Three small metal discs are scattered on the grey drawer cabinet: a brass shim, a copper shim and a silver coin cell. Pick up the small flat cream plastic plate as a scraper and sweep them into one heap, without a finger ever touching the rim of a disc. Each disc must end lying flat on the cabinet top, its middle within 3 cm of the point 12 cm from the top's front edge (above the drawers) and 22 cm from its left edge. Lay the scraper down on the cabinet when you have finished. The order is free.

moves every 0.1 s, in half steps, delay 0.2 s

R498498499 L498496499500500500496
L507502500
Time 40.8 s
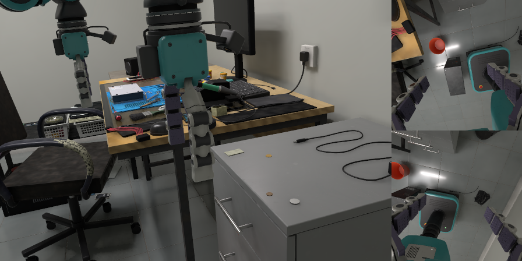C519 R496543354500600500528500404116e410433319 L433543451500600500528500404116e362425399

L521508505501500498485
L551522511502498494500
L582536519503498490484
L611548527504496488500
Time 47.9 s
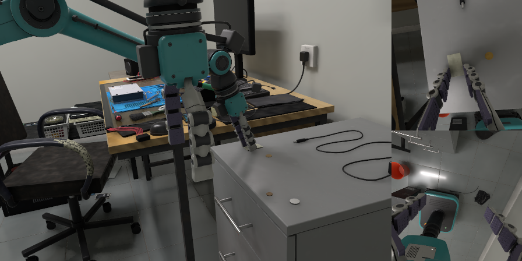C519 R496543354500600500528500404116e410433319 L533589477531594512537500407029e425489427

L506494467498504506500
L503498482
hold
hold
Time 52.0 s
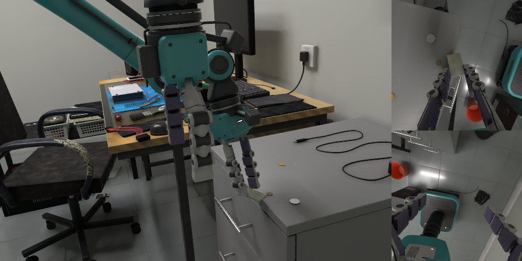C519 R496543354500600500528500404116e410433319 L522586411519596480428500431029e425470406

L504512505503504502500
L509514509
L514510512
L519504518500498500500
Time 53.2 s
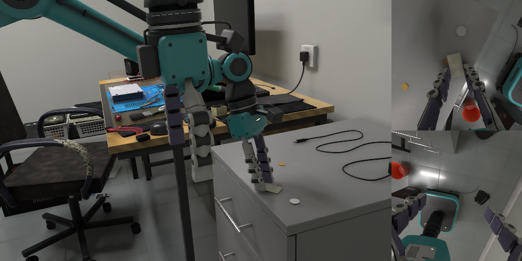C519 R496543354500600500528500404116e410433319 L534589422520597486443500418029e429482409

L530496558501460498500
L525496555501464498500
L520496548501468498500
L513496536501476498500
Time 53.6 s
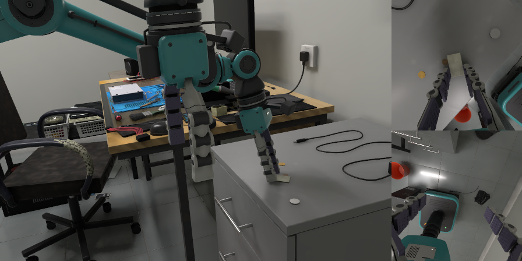C519 R496543354500600500528500404116e410433319 L541589432523597491464500407029e431489412

L507496525500484500500
L501494508500494500500
L498490496500502500500
L495482487
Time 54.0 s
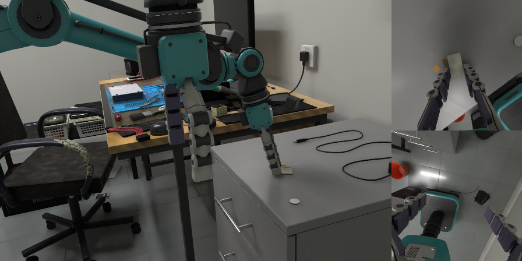C519 R496543354500600500528500404116e410433319 L544589439524597495480500402029e432494414

L495474477
L493468448502496501500
L491470420502492501500
L489474391500488503500
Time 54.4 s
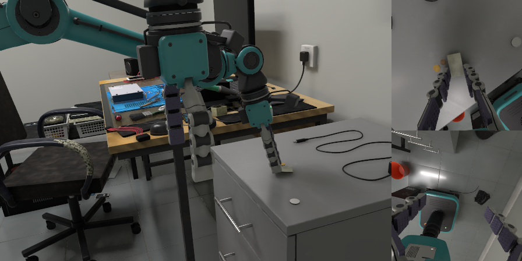C519 R496543354500600500528500404116e410433319 L544587437524597495479500402029e431491413

L487482380500488503500
L486490375499488502500
L486498375499488502500
L485504379499488502500
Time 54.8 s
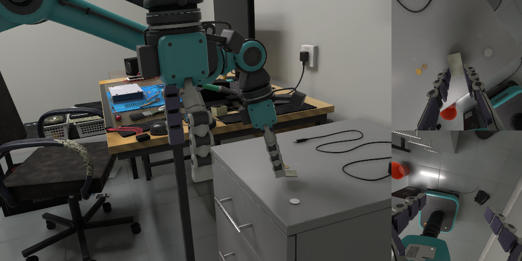C519 R496543354500600500528500404116e410433319 L542583421524597497485500401029e430482405

L486510388500488503500
L488512413499490502500
L493512441
L495506472
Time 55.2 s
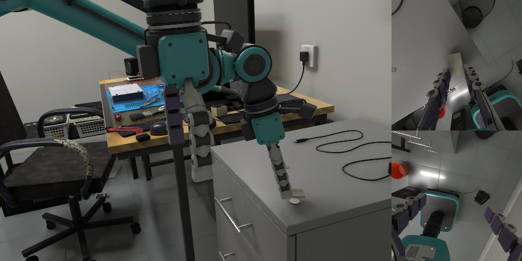C519 R496543354500600500528500404116e410433319 L540584400523597499492500400029e430478395

hold
L497498498500500500500
hold
hold
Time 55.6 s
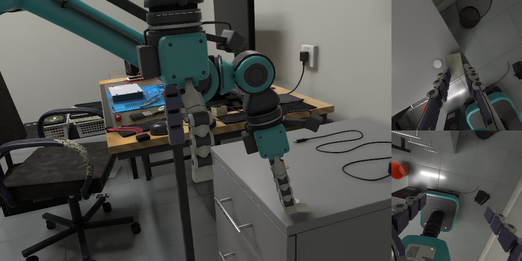C519 R496543354500600500528500404116e410433319 L539586393523597499495500400029e430478391

L498504506
L497512510500502500500
L498514516
L499510519
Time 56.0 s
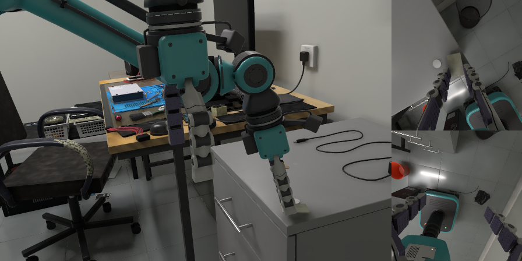C519 R496543354500600500528500404116e410433319 L539586392523597499495500400029e430478391

L499504529
L499500539
L500498552
L502496563
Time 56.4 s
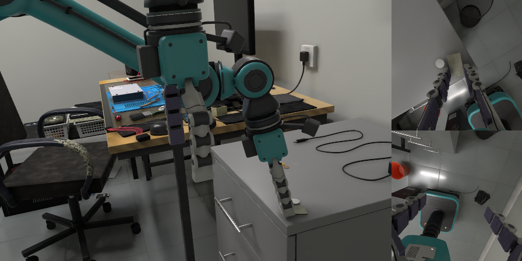C519 R496543354500600500528500404116e410433319 L539589396522597499494500400029e431480393

L502496570
L502496573
L501496574
L502496573
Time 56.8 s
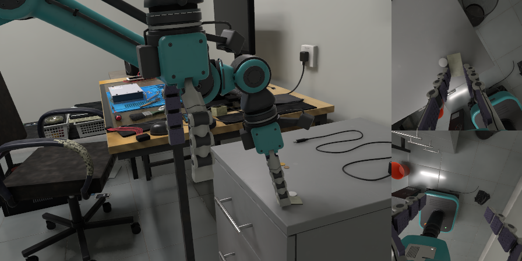C519 R496543354500600500528500404116e410433319 L539589406522597498494500400029e431481398

L501496574
L501498572
L501498572
L501496572
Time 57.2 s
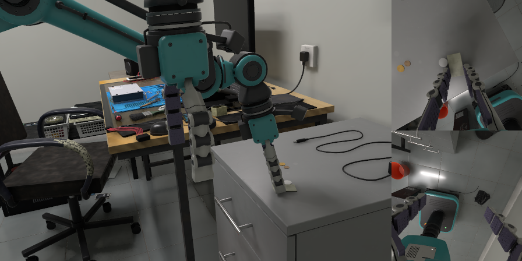C519 R496543354500600500528500404116e410433319 L540589419522597498494500400029e431484404

L501496567
L502496560
L502496543
L500496527
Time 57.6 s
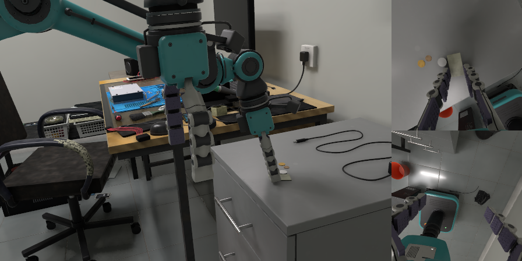C519 R496543354500600500528500404116e410433319 L541589431522597498494500400029e431487409

L499494509
L497490493
L495480472501500496500
L495474455
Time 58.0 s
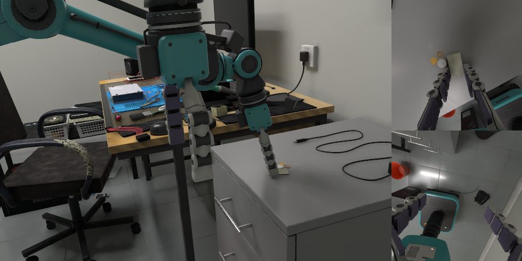C519 R496543354500600500528500404116e410433319 L541589437522597498494500400029e431490412

L494482439500500493500
L495496438500500493500
L496504453499500494500
hold
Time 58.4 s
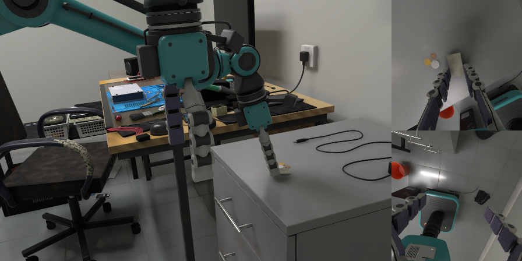C519 R496543354500600500528500404116e410433319 L540586431525597499494500400029e430484409

L497498493
hold
hold
L497502500
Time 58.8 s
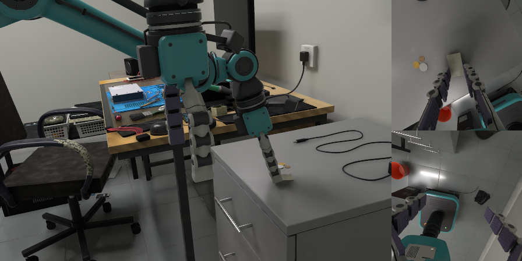C519 R496543354500600500528500404116e410433319 L540587425527596499494500400029e430481407

L499508502
L499512502
L500508500
L498504499
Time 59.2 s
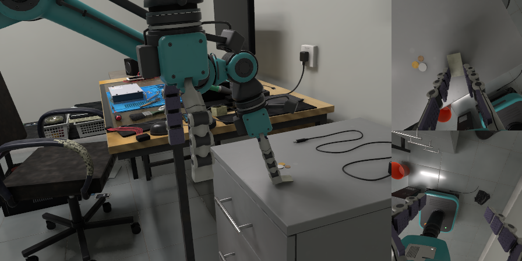C519 R496543354500600500528500404116e410433319 L540588425527596498494500400029e430482407

hold
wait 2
L498496499500500500521
hold
hold
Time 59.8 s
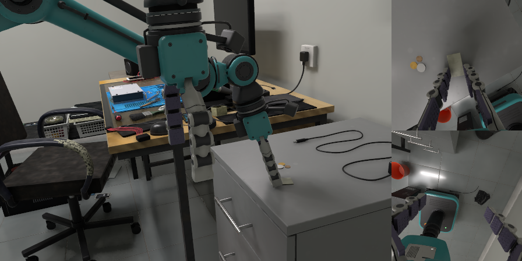C519 R496543354500600500528500404116e410433319 L540589425527596498494500400029e430483407

hold
hold
hold
L497494500
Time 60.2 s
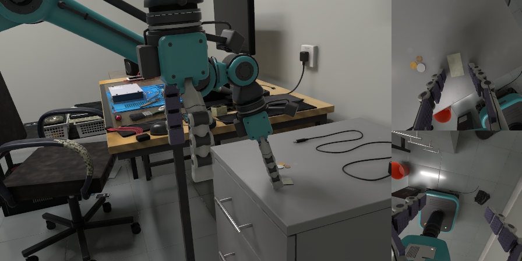C519 R496543354500600500528500404116e410433319 L540589425527596498494500400050e430483407

L497486500
L493470500500500500540
L486446500500500500540
L477422501500500500540
L467400501500500500540
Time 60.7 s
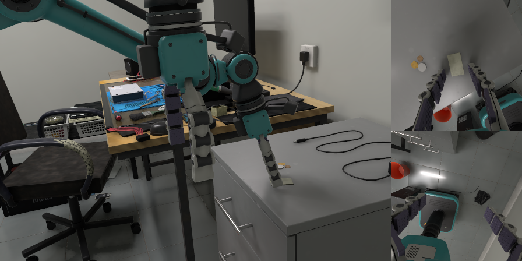C519 R496543354500600500528500404116e410433319 L540588425527596498494500400051e430481407

L463392501500500500527
L464400502
L472416502
L482446502
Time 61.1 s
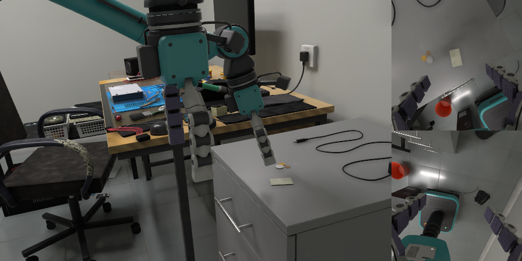C519 R496543354500600500528500404116e410433319 L535573425527596498494500400116e424469406

hold
hold
hold
hold
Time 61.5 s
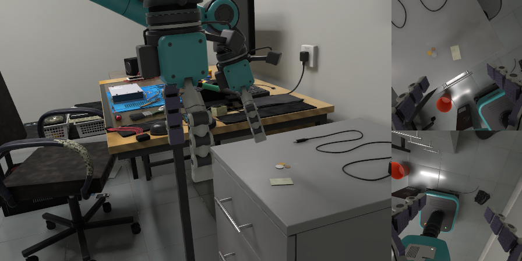C519 R496543354500600500528500404116e410433319 L531562426527596498494500400116e419461405

hold
hold
hold
hold
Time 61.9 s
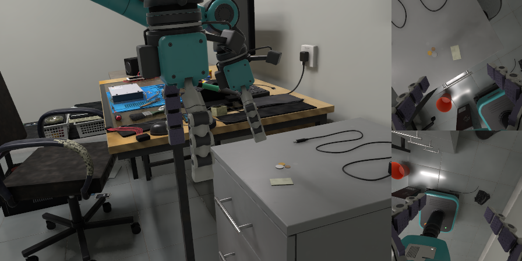C519 R496543354500600500528500404116e410433319 L531562426527596498494500400116e419461405

hold
hold
hold
hold
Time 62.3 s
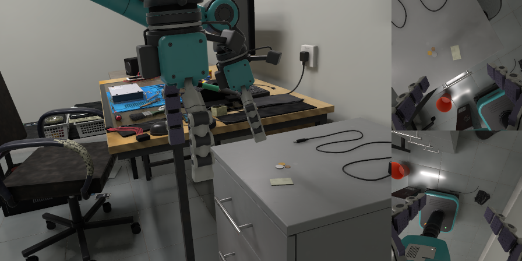C519 R496543354500600500528500404116e410433319 L531562426527596498494500400116e419461405

done
